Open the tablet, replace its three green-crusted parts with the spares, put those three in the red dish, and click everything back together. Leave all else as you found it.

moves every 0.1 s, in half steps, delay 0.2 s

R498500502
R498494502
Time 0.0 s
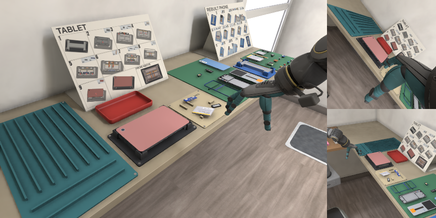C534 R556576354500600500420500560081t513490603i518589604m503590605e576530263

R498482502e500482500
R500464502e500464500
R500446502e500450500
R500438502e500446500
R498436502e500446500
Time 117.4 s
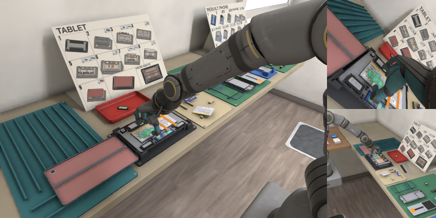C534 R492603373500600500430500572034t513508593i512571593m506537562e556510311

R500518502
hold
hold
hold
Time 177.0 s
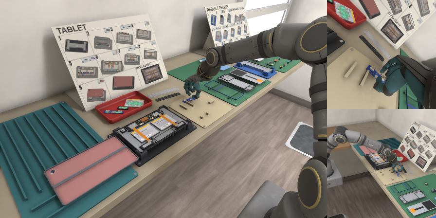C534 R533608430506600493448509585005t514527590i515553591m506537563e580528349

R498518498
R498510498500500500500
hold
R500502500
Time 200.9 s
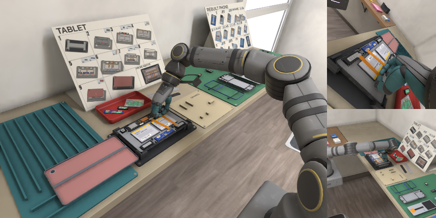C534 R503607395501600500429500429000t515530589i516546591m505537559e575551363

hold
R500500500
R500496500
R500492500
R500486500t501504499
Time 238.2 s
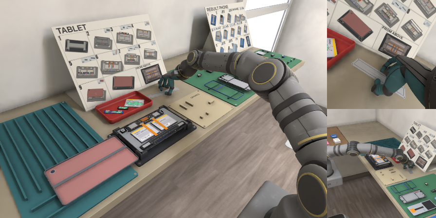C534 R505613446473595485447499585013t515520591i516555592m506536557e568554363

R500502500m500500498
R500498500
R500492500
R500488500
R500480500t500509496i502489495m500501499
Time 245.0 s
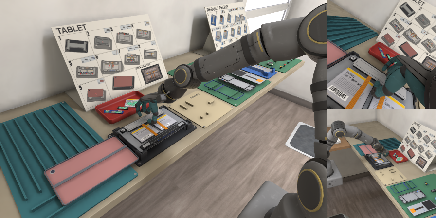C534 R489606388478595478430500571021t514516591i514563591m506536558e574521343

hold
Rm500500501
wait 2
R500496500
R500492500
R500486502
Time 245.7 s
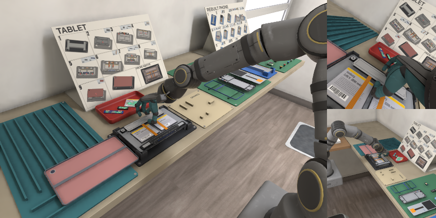C534 R489606388478595478430500571022t513515590i514563591m505536562e574521343

R500484502
hold
hold
hold
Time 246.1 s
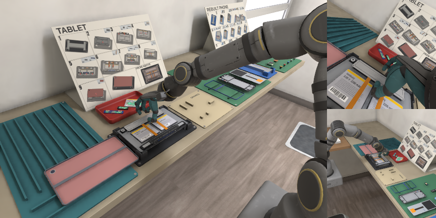C534 R489604388478595478429500571022t513515590i514563591m505536562e574521342

hold
R510500490507500482500
R519500481514498463500
R521500473518498451500
R521498475520500449500
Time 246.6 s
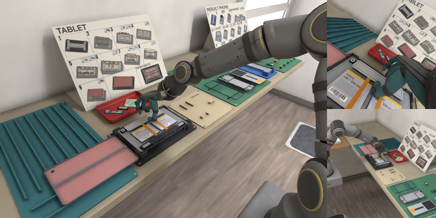C534 R490604388480596479430501571022t513515590i514563591m505536562e573520341

R515502485516500463500
R508506494
R504512500
R502514500
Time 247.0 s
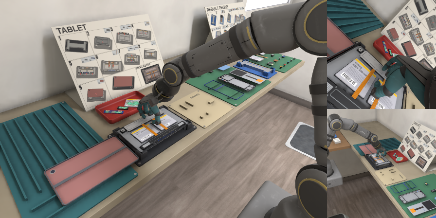C534 R494604384508599489431513571022t513515590i514563591m505536562e562514330

R502514500
R502516500
R502518498i500501502
R502520498
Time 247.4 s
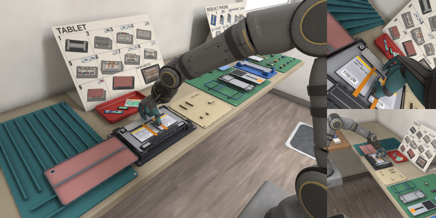C534 R494605384509599490431513571021t513515590i514562590m505536562e561514330

Ri499502503
R502516498i499502504
R502508496i499503504
R502496496i499503505
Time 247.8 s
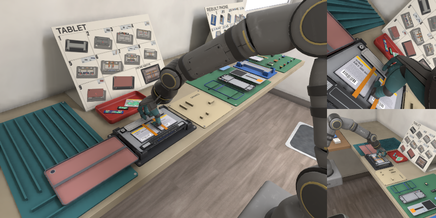C534 R494606385508599491431512572021t513515590i514561589m505536562e561514330

R502488496i499504504
R502480498i499503504
R502482500
Ri500500499
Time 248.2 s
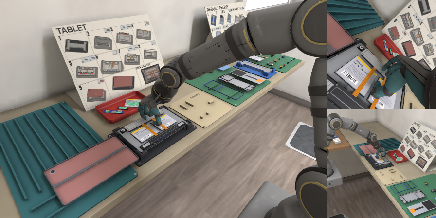C534 R494605384509599491431513571021t513515590i513562592m505536562e561514329

Ri500498497
hold
Rt500501500i500499499
hold
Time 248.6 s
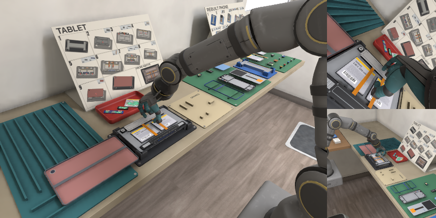C534 R494603384510599490431514571022t513515590i513564593m505536562e562513328

R494496494t501505500i501495500
R483490481502500502500t501510500
R470486464504500502500i501495500
R457486446506500504500t500502500i500495500
R443490429506500504500i500495500
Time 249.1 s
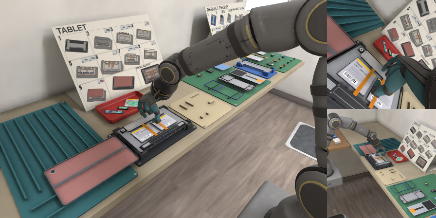C534 R493602382509599491431513571013t514522591i514559592m505536562e561513327

R432492415506502506500t500499500
R422496406506500506500t500501500
R419500400506500506500t500502500
R419504400506500506500t501502499i501496499
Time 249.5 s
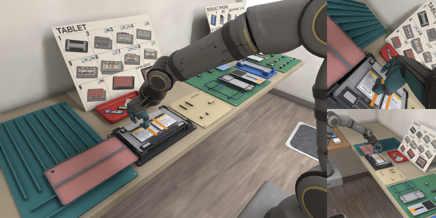C534 R485600373507600494431510572010t514523591i515554592m506536562e559512322

R421508402506500506500t500501500i500499500e461508478
R426514408506500506500t500503499i500497499e459512484
R436518421506502506500t500501500i500501500
R449524435504502506500
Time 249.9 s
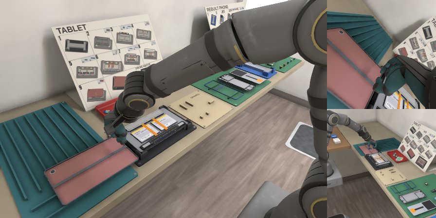C534 R471601356504600497431505572007t515525590i515551591m506536562e552512317

R464528454504500506500
R477524471
R491516488502500502500
R496506496
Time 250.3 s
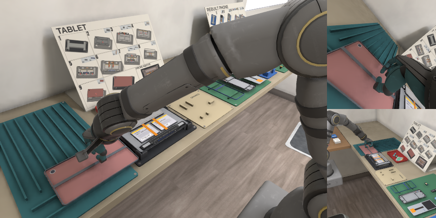C534 R461604344501600500431501573006t515526590i515552591m506536562e546514315

hold
hold
hold
hold
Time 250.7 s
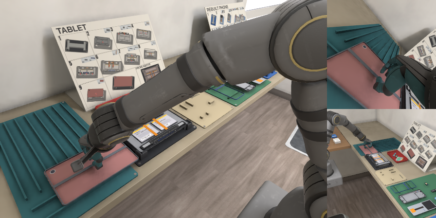C534 R460606343500600501431499573006t515526590i515552591m506536562e544515314

hold
hold
R502500502
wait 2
R502508502500500502500
R502516500
R502518500
R500516500
hold
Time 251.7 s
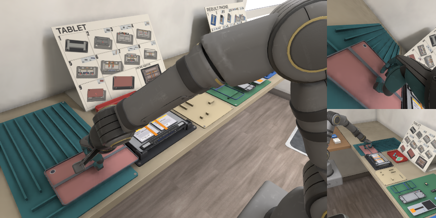C534 R460608343499600501431499573006t515526590i515552591m506536562e543516314

hold
hold
Rt500502501i500498501
Rt500504501i500496501
Rt500504500
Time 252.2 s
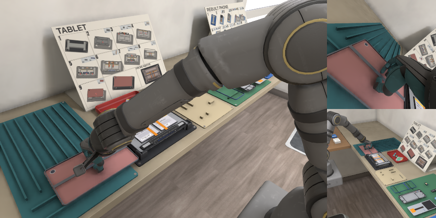C534 R460609343499600501431499573005t515526590i515552591m506536562e543516314

Rt500504500i500495500
Ri501495500
Rt500503500i501495500
Rt500501499i500498499
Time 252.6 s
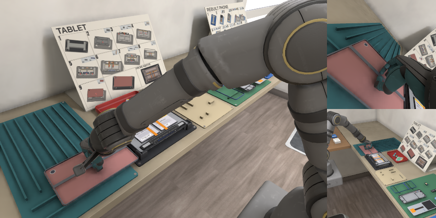C534 R460609343499600501431499573000t515530591i516547592m506536562e543516314

Rt500502498i500497498m500500499
Rm500500498
Rt501504498i501496498
Rm500500498
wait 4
R502498502
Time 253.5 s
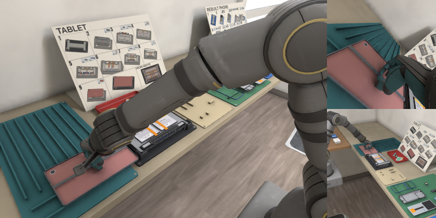C534 R460609343499600501431499573000t515530590i516546591m506536559e543516314

R502494502
R502490500
R500488500
R500486500
R500486502
R502486502
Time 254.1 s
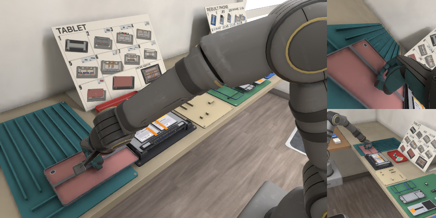C534 R460608343499600501431499573000t515531590i516546591m506536559e543516314

R502486502
R502484500
R500482500
R500484502
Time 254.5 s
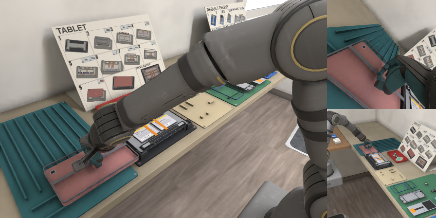C534 R460606343499600501431499573000t515531590i516546591m506536559e545515314

hold
R502496502
hold
hold
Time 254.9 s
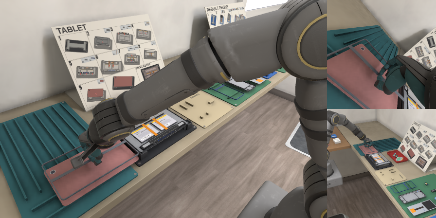C534 R460604343499600501431499573000t515531590i516546591m506536559e545514314

hold
R509488512
R521478523
R540474542
R553476557
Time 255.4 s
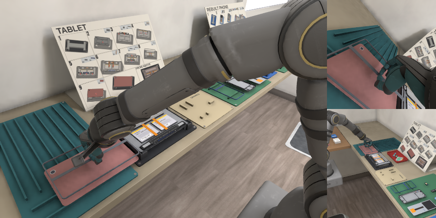C534 R461602344499600501431499573000t515531590i516546591m506536559e547513314

R569482573
R580486584
R592492595
R595496599500500498500
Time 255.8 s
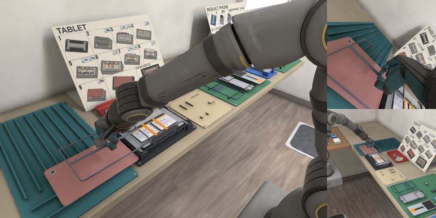C534 R470599353499600501431499573000t515531590i516546591m506536559e552511314

R593502597
R586506590
R576510580
R565512569
